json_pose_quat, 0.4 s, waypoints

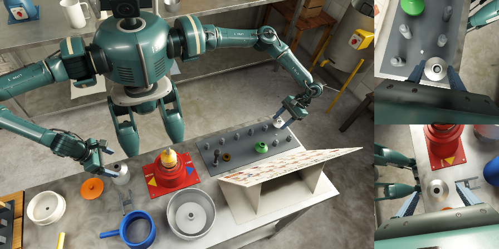R 347 -201 120, 1 50 -87, 100 0 0, 92. L 342 561 29, -1 -49 -87, -100 0 2, 54. Base. Camera 844 -93 926, -57 21 -80, 35 94 1
{"right": {"position": [0.347, -0.201, 0.120], "rotation": [0.179, -0.685, -0.682, -0.183], "gripper": 0.092}, "left": {"position": [0.342, 0.561, 0.029], "rotation": [0.186, 0.684, -0.684, 0.175], "gripper": 0.054}, "base": [0.000, 0.000, 0.000]}

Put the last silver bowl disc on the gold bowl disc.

{"left": {"position": [0.342, 0.557, 0.063], "gripper": 0.044}}
